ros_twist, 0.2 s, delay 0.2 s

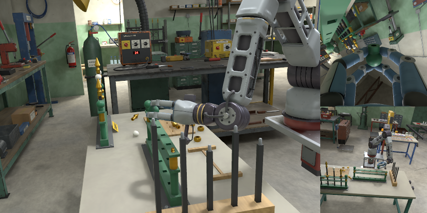R 876 65 259, 70 -71 -4, 67 64 38, 16, tips 19 -15 146, 18 17 146, -18 7 144, -18 -6 144. Base. Camera 1014 917 505, -18 -95 -26, -98 20 -5

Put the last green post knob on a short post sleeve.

twist: {linear: {x: -0.049, y: 0.231, z: -0.041}, angular: {x: -0.61, y: 0.21, z: 0.94}}
gripper: {position: 0.001}
thumb: {thumb_x: 0.000, thumb_y: 0.000, thumb_z: 0.000}
index: {index_x: 0.000, index_y: 0.000, index_z: 0.000}
middle: {middle_x: 0.000, middle_y: 0.000, middle_z: 0.000}
ring: {ring_x: 0.000, ring_y: 0.000, ring_z: 0.000}
cmd_vel: {linear: {x: 0.000, y: 0.000}, angular: {z: 0.00}}
